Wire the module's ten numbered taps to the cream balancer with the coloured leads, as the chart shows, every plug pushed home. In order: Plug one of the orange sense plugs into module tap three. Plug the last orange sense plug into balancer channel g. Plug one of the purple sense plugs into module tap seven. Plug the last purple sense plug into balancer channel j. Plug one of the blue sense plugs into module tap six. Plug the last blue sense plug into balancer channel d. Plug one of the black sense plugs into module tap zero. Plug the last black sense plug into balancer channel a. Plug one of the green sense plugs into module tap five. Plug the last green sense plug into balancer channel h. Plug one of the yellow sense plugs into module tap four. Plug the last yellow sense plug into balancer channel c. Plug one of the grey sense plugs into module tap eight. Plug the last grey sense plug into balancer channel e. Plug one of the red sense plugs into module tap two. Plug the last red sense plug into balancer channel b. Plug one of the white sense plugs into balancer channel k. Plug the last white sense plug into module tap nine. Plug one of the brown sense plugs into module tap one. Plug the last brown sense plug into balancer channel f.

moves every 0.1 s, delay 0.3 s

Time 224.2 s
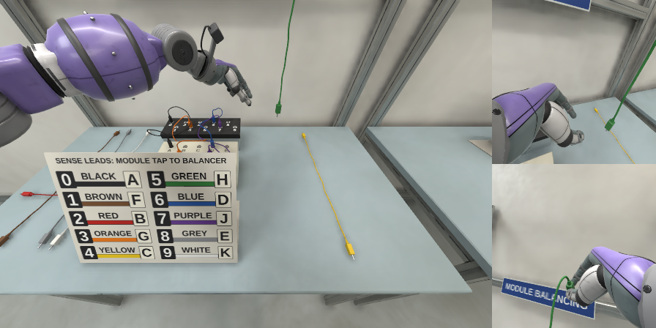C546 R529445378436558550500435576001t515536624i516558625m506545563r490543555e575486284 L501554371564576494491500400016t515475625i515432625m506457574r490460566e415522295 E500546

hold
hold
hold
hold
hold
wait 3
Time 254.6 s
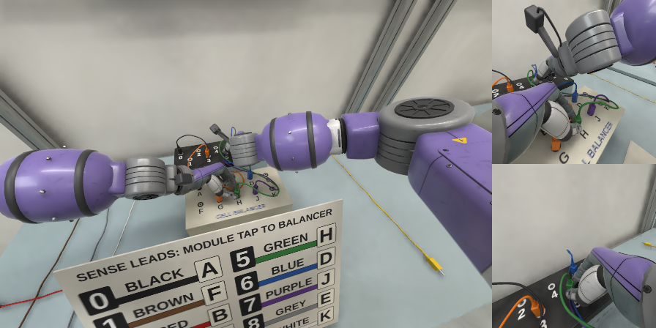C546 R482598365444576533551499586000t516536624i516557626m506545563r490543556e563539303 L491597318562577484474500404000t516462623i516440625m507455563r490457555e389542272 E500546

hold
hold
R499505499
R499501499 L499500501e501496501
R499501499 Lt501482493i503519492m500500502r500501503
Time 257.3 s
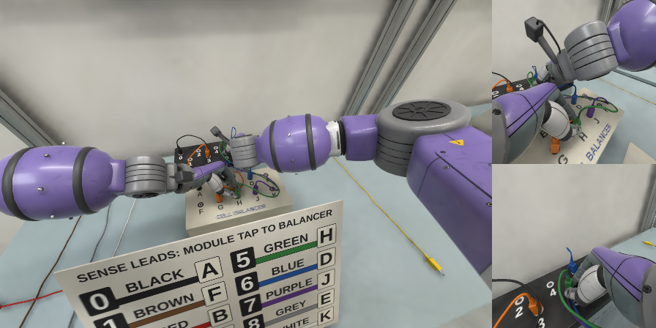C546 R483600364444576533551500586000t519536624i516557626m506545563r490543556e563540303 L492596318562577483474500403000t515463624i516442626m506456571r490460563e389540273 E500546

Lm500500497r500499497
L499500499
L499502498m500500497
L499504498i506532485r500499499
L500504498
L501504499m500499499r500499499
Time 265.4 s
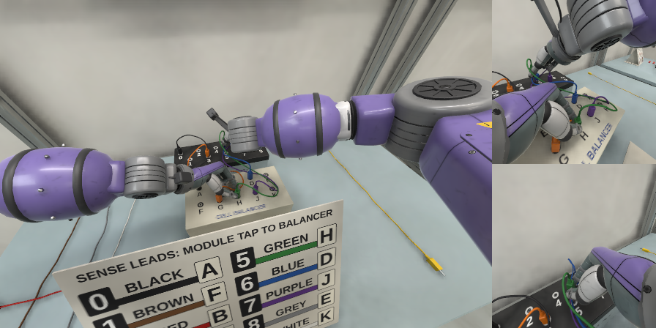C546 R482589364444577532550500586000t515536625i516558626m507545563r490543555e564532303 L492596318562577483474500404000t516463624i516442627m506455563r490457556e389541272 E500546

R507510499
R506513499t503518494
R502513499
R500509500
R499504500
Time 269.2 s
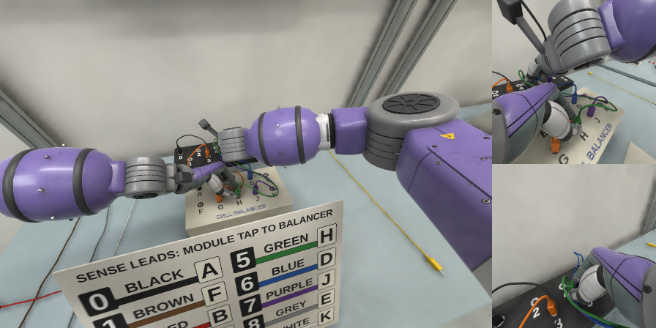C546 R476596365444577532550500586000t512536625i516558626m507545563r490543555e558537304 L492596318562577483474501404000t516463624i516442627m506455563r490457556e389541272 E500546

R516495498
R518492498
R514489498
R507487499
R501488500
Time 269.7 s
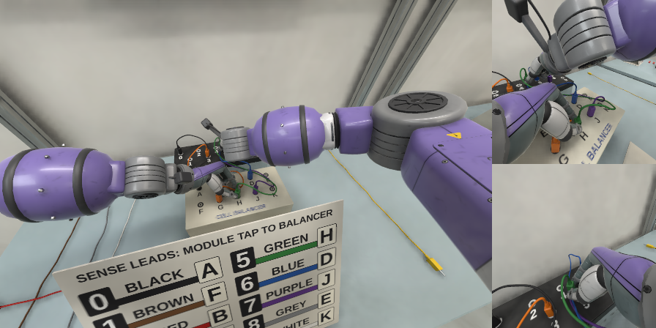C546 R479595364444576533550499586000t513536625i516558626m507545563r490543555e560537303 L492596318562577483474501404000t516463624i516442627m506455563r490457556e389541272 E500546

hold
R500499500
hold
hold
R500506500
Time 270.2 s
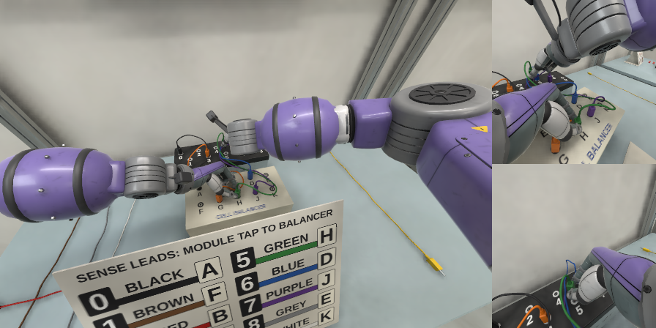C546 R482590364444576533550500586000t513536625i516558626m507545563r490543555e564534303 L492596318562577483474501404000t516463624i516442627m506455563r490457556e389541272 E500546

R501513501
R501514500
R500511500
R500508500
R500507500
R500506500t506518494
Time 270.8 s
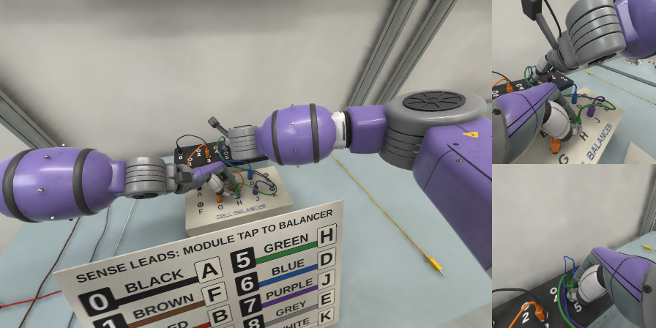C546 R482594364444576533550500586000t513536625i516558626m507545563r490543555e564536303 L492596318562577483474500404000t516463624i516442627m506455563r490457556e389541272 E500546

R500505500
R500504500
hold
hold
R499504499t503526490i505476490r500500501
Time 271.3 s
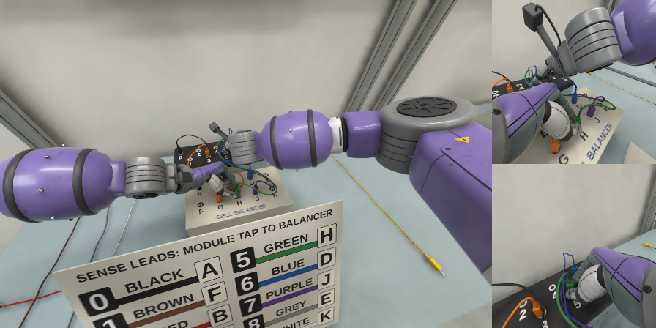C546 R482597364444576533550499586001t515535625i516558626m507545563r490543555e563538303 L492596318562577483474501404000t516463624i516442627m506455563r490457556e389541272 E500546

R499506499t504531486i506471486
R499507498t503531486
R499508498t503531486
R498506500i506470485
R498505501
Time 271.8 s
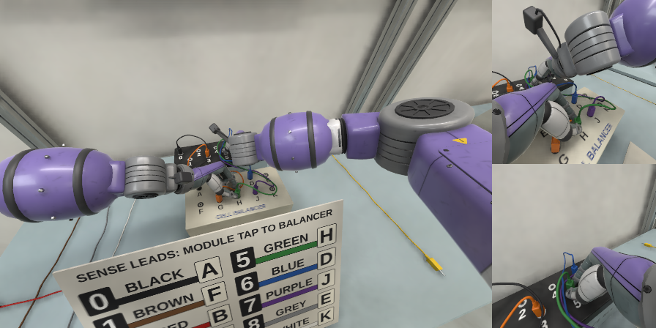C546 R482598364444576533550499586000t516536625i516558626m507545563r490543556e563539303 L492596318562577483474501404000t516463624i516442627m506455563r490457556e389541272 E500546

R499505501
R501505500
R502505499
R501506498
R500508498
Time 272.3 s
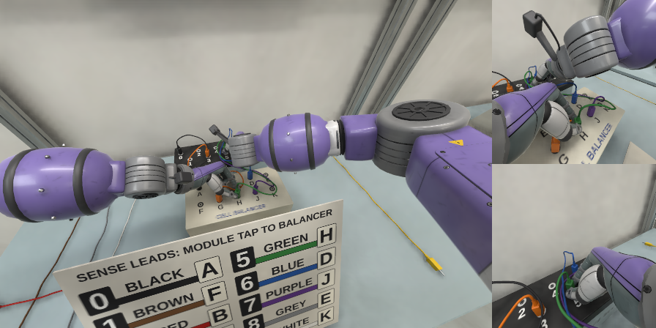C546 R482599365444576533550499586000t516536625i516557626m507545563r490543556e563540303 L492596318562577484474501404000t516463624i516442627m506455563r490457556e389541272 E500546

R499511498
R499514499
R499516499e495504501
Rt501531486r500500499e496502501
R499512499498500499500
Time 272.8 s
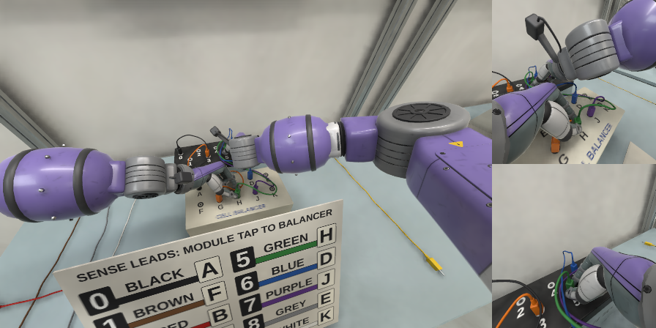C546 R482600364444576534550499586000t516536625i516557626m507545563r490543556e563540303 L492596318562577484474501404000t516463624i516442627m506455563r490457556e389541272 E500546

hold
hold
R500505499
R500500499t501524491i504477490 L499499501
R500499499t500508498i501492498 Lt501481492i504524489m500500502r500500502
Rt501500500i501500500 Lt500496498i501507496m500501503r500501505
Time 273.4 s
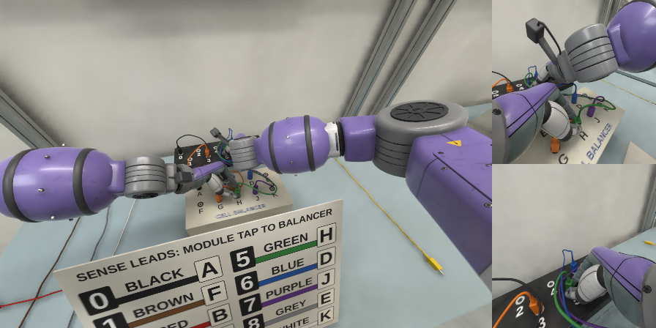C546 R482600364444576534550499586000t517536625i516557626m507545563r490543555e562540303 L492596318562577484474501404000t516463624i516441627m506455563r490457556e389541273 E500546

Rt501499500i500501500 Lt499507500i499495498m500501509r500501505
Rt501498499i500501499 Lt498508501i497493499m500500507r500502507
Ri500501499 L500499500t499508501i498493500m500500503r500501505
Rt500495499i500504499m500500502r500499502 Lt500504500i499496500m500500502r500501504
Rt499494500i499507499m500498504r500499505 Lt500501500i500499500
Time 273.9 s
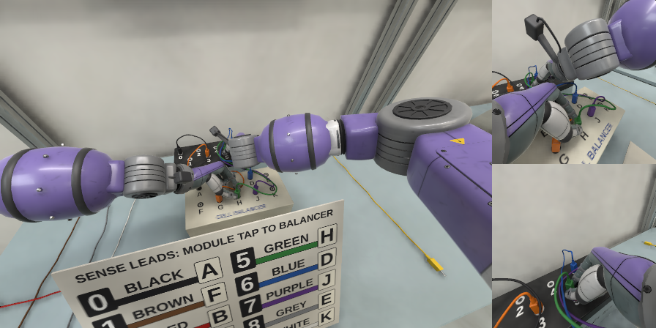C546 R482600364445577533550500586003t517534626i516560627m507545563r490543555e563539303 L492596318562577483474500404002t516465624i516440625m507456567r490458560e389541272 E500546

Rt499496500i499505499m500499507r500497506 Lt500499500i500501500m500500502
Rt499499500i499502500m500500504r500498506 Lm500500502
R500499500t499499500i500501500m500500502r500499505 L500500500t500501500i500499500
R502495499m500500502r500500504 L498495500t500501500
R505488498 L495488501
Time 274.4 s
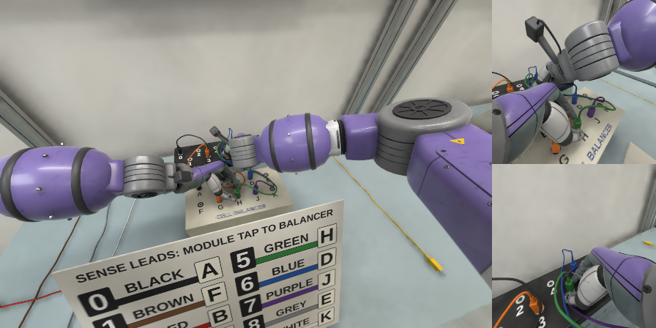C546 R482600364445577533550500586011t516528625i516566625m507543567r490541560e563539303 L492596318562577483474500404012t515472624i515435625m507456573r490460566e389541272 E500546

R508478496m500500502 L491479502
R510469495m500500502 L489470503
R509461494m500500502 L489461503
R510455494i499499500m499500502 L489455504e492470489
R509455490498499497500m499500502 L487456507501500503500
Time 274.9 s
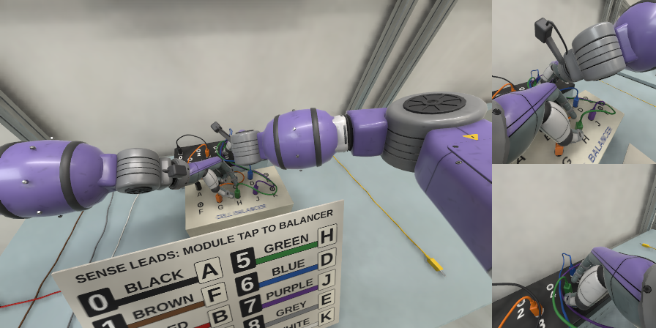C546 R484595363445577533551500586012t516528625i516567625m507543571r490540566e565536302 L490591318562577483474501404013t515473624i515434625m507456574r490460566e387537270 E500546

R510461485496498494500 L484462513502500506500
R511470477494497490500m500501501 L479472522504501511500
R513480471492497486500e503467493 L475481530506501515500
R514486467491497483500 L473487534506500518500
R514487466490496482500 L472489535506500518500
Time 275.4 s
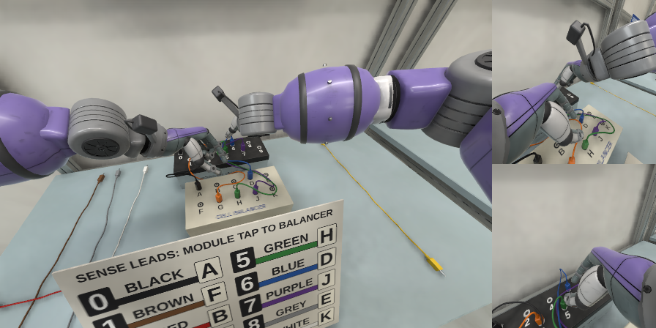C546 R490572357448580529549500587012t516528625i515567625m506543574r490540566e574519299 L482569323558580485474501403013t515473624i515434625m507456574r490460566e384523266 E500546

R514487466490496482500 L472490534507500518500
R513487467490496483500 L472489534508500518500
R513488466490496483500 L472489534508500518500e510486510
R513488466489496483500 L472489535507500518500e512485512
R514487467490497483500 L472490534507500518500e513488513
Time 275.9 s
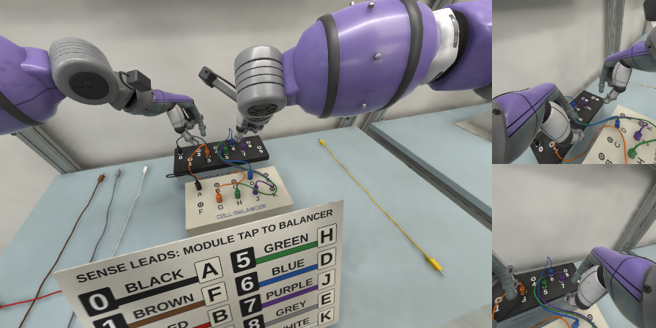C546 R498566341470594515544500590012t515528625i515566625m506544574r490540566e574507296 L468563339533594494472503404013t515473624i515434625m507456574r490460566e387518269 E500546

R514487466490496482500 L471490535507500519500e512490512
R513488466490496482500 L473490534507500518500e513490512
R512489467490496483500e491488497 L474491533507500517500e513491511
R510492475492497487500e491489496 L479494526506500514500
R507495483494498491500 L485496518505500510500
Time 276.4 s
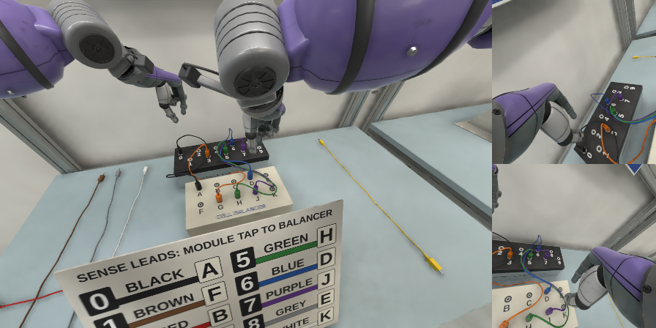C546 R507559321502600496538503593012t515528625i515566625m506544574r490540566e570495292 L450558359498600507470506405013t515473624i515434625m507456574r490460566e395511276 E500546

R503496491497500495500 L493496509503500505500
hold
R500501500499500499500 L500501500
hold
hold
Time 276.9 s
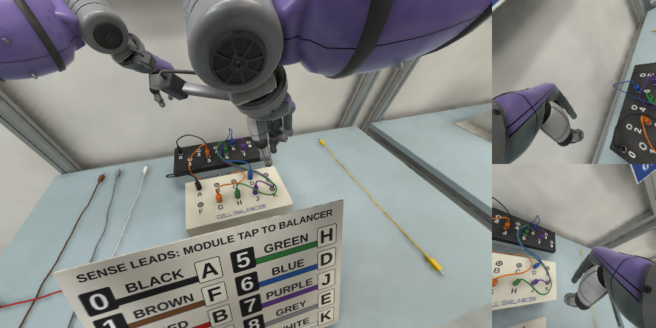C546 R511555311519597487535506593012t515528625i515566625m506544574r490540566e567491291 L441554369481597514469508405013t515473624i515434625m507456574r490460566e398509279 E500546

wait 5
B500499499
B502496495
L501501500 B504491489
B506485482
B507481477
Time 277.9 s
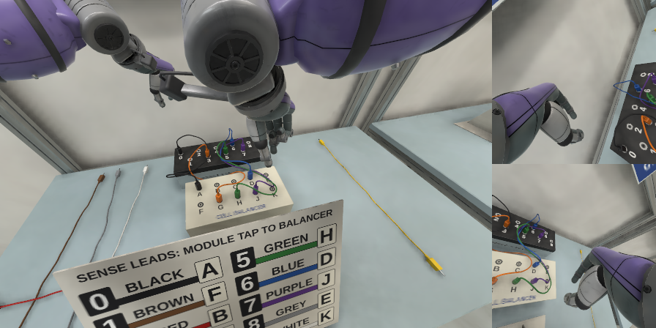C546 R511555311520597486535506593012t515528625i515566625m506544574r490540566e567491291 L441555369481597515469508405013t515473624i515434625m507456574r490460566e398509279 E500546

B509477472
B510472467
B511468462
B512466459
B513464456
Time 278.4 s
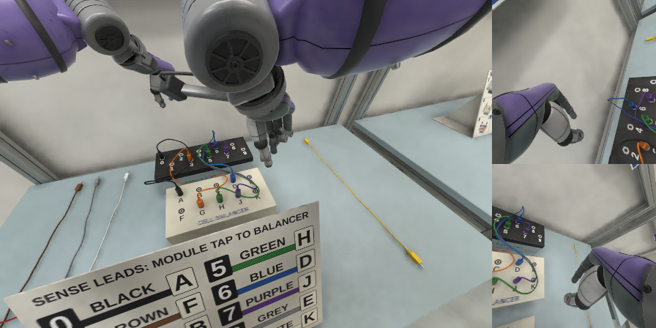C546 R511555311520597486535506593012t515528625i515566625m506544574r490540566e570491291 L442555369481597515469508405013t515473624i515434625m507456574r490460566e401509281 E500546

B514462454
B514461453
B514460452
B514460452
B514462454
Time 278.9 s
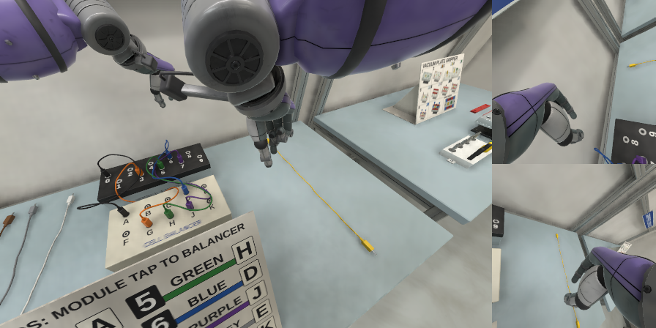C546 R511555311520597486535506593012t515528625i515566625m506544574r490540566e570491291 L442555369481597514469508405013t515473624i515434625m507456574r490460566e401509282 E500546

B513463455
B512465458
B512467460
B511470464
B510474469
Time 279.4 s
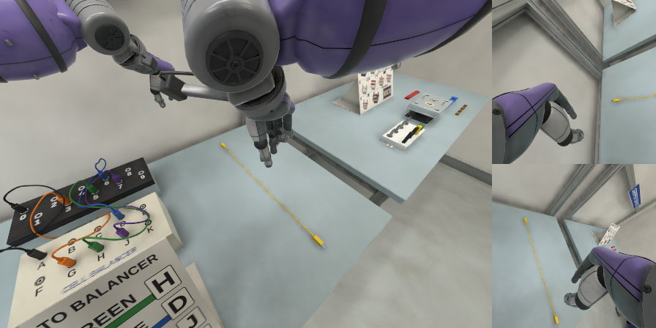C546 R511555311520597486535506593012t515528625i515566625m506544574r490540566e569491290 L442555369481597514469508405013t515473624i515434625m507456574r490460566e400509281 E500546

B508479474
B506484480
B505488485
B503493492
hold
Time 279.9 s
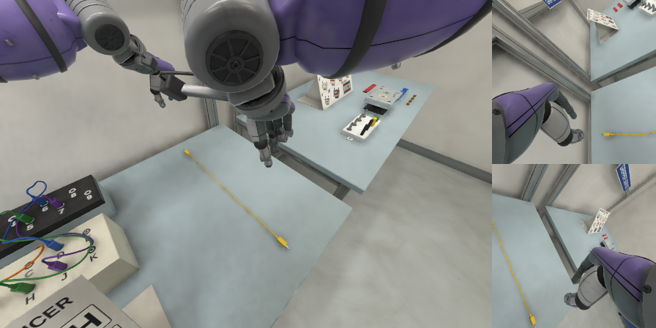C546 R511555311520597486535506593012t515528625i515566625m506544574r490540566e566491291 L441555369480597514469508405013t515473624i515434625m507456574r490460566e397509279 E500546

hold
hold
hold
hold
R501506498499502498500e493495499 L499506503501502503500
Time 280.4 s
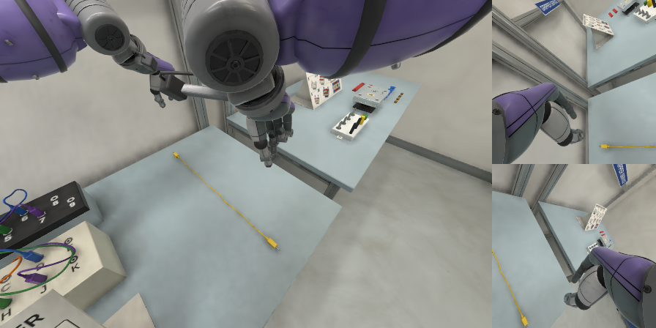C546 R511555311520597486535506593012t515528625i515566625m506544574r490540566e567491291 L442555369481597514469508405013t515473624i515434625m507456574r490460566e398509279 E500546

R501514495497504495500e485492499 L495514505502504506500
R502523492495506491500e476498504 L490524508504506509500
R503531490493508487500 L488532511506508512500
R504536489493509486500 L487536513507510515500
R504537489493510486500 L487537513507510515500
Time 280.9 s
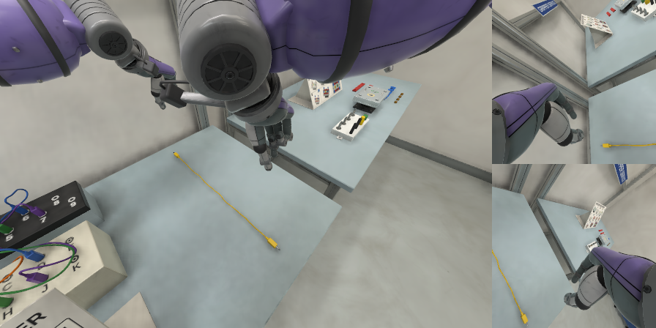C546 R512559309524595482539507592012t515528625i515566625m506544574r490540566e561489292 L440559370476596517465508407013t515473624i515434625m507456574r490460566e398511280 E500546

R504537487493510486500 L486537513507510515500
R504537487492510485500 L486538513507510515500e503517507
R505537488492510485500 L486538513507510515500e503518506
R505538488492510486500e476539511 L486538513507510515500e503521506
R504538489493509487500e484549512 L487538513507510514500e504524506
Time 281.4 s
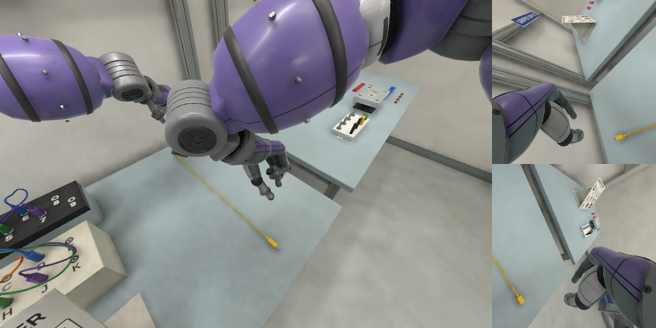C546 R515577302542584465556506583012t515528625i515566625m506544574r490540566e545501299 L432577378457584534448507415013t515473624i515434625m507456574r490460566e398519283 E500546

R504540489494508488500e489555510 L488540511506509513500
R503545492496506491500e491554506 L491545508504506509500
R502546496498503495500e493547502 L495546505503503505500
R501539498e496537499 L499539502
R501528499e499526499 L499528500501501501500
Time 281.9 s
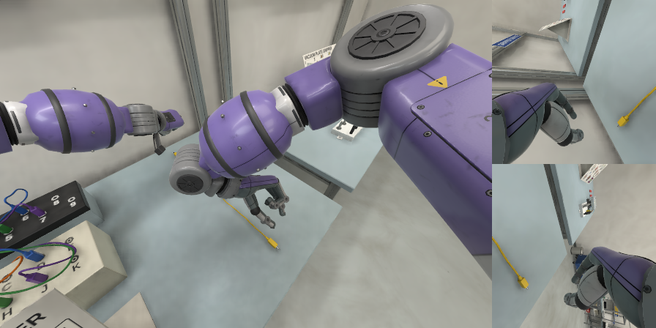C546 R517594296553568449569502573012t515528625i515566625m506544574r490540566e537520303 L426594384446568549434501425013t515473624i515434625m507456574r490460566e400529285 E500546

R501514500 L500512500
hold
R499499500500500500500 L500499500
hold
R500500500
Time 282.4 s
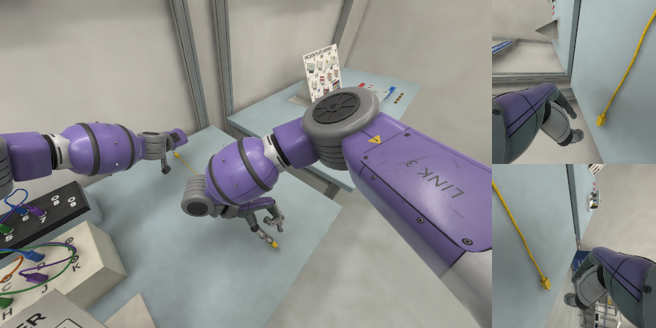C546 R518611295554564446571500571012t515528625i515566625m506544574r490540566e535537303 L424611385444564552432500427013t515473624i515434625m507456574r490460566e403541287 E500546

hold
hold
hold
L499499500
hold
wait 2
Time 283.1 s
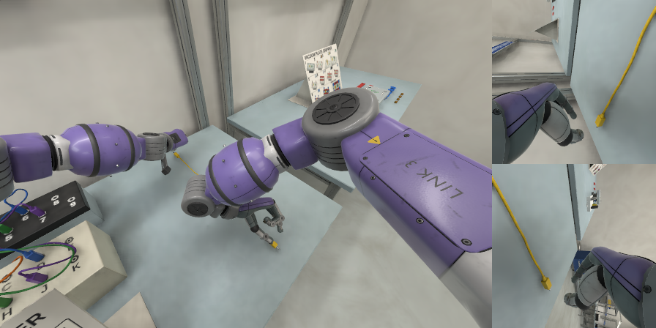C546 R518611295554564446571500571012t515528625i515566625m506544574r490540566e535537303 L424611385444564553432500427013t515473624i515434625m507456574r490460566e403541287 E500546

R500492500 L500492501
R500482500e501483501 L499482501
R500472500e501473501 L499472501
R500473500e500473500 L499473500
R500493500e500494500 L499493500
R500518500e499517500 L499518501
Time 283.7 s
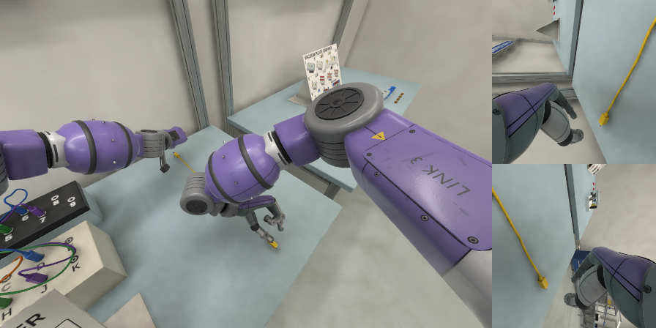C546 R518607295554564446571500571012t515528625i515566625m506544574r490540566e535534303 L424607386444564553432500427013t515473624i515434625m507456574r490460566e402538286 E500546

R500529500e499527500 L500530501
R500524501e499522499 L500524501
R500513500e500512499 L500512500
hold
L500501499
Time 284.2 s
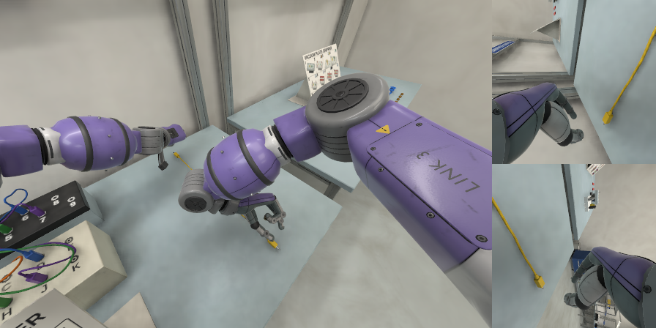C546 R518608295554564445571500571012t515528625i515566625m506544574r490540566e535534303 L424608386444564552432500427013t515473624i515434625m507456574r490460566e402538286 E500546

hold
hold
hold
R500491500 L501491500
R500482500e501483501 L501482499
R500473500e500473501 L501472499
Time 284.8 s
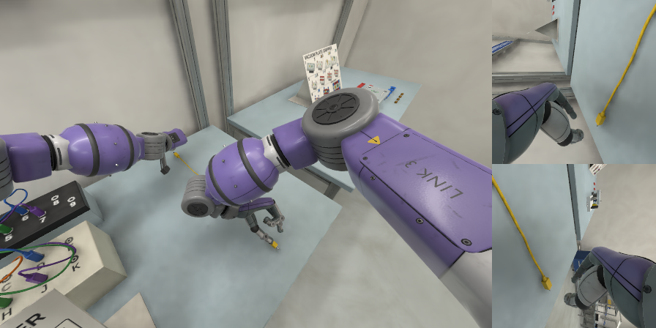C546 R518611295554564446571500571012t515528625i515566625m506544574r490540566e535537303 L424611386444564553432500427013t515473624i515434625m507456574r490460566e403541287 E500546

R500472500e500473500 L502472498
R500493500e500494500 L501493499
R500519500e499518500 L501519500
R500529500e499528500 L501530501
R500523501e499521499 L500522501
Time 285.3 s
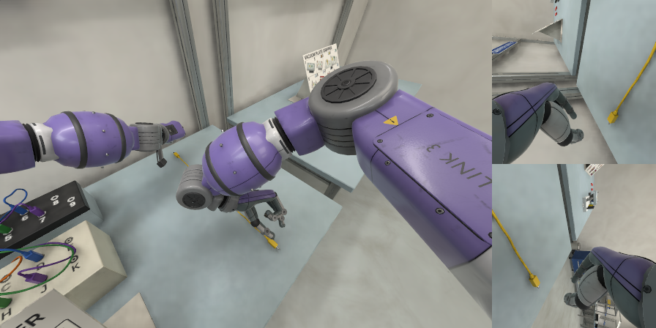C546 R518601295554565446571500571012t515528625i515566625m506544574r490540566e535528304 L424600385444564553432500427013t515473624i515434625m507456574r490460566e401534286 E500546

R500513500e500512499 L500513499
hold
R500501500
hold
hold
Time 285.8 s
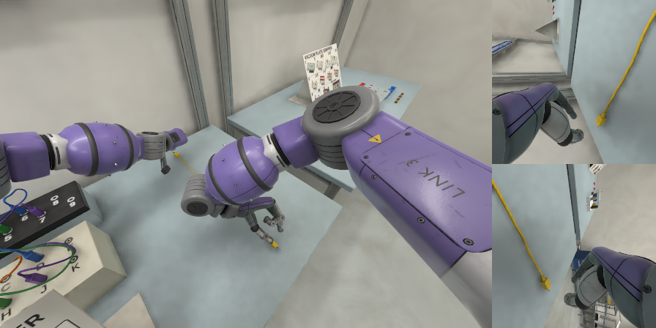C546 R518611295554564446571500571012t515528625i515566625m506544574r490540566e535537303 L424611385444564552432500427013t515473624i515434625m507456574r490460566e403541286 E500546

hold
R500491500 L499491501
R500482500e501483501 L499482501
R500473500e499473500 L499472501
R500472500e500472500 L498472501
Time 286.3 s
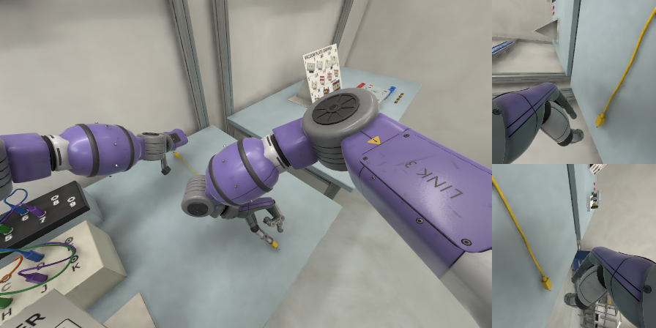C546 R518611295554564446571500571012t515528625i515566625m506544574r490540566e535537303 L424611385444564552432500427013t515473624i515434625m507456574r490460566e403541287 E500546

R500493500e500494500 L498494501
R500519500e500518500 L499520500
R500528501e499526500 L500528501
R500524500e499523499 L500524501
R500513499 L500513500500501500500
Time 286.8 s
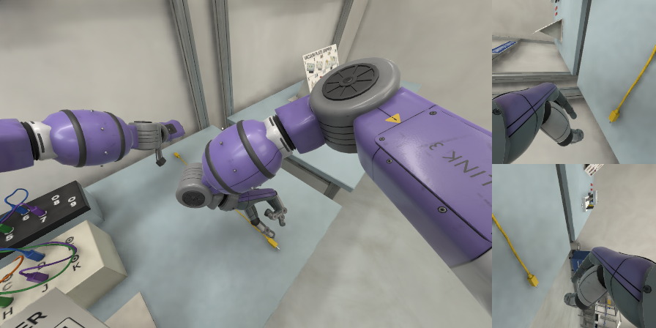C546 R518605295554564446571500571012t515528625i515566625m506544574r490540566e535531304 L424605386444564552432500427013t515473624i515434625m507456574r490460566e402537286 E500546

hold
hold
hold
R499506501 L500506500
R499514501e499513499 L500514499
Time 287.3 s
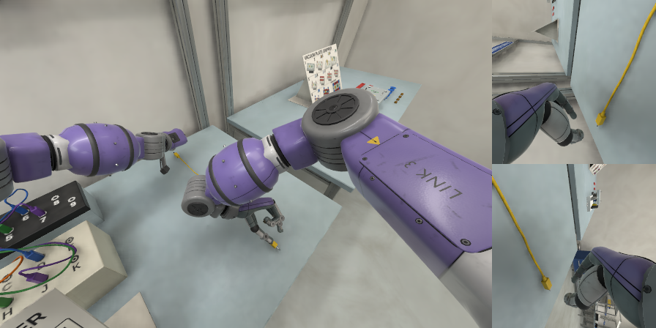C546 R518611295554564446571500571012t515528625i515566625m506544574r490540566e535537303 L424611386444564553431500428013t515473624i515434625m507456574r490460566e403541287 E500546

R499523500500499500500e499522497 L501524499500499500500
R500528500e500526496 L500528499
R500524500e499522495 L501523500
R500518500e500516496 L500518499
R500510500e500509498 L500509500
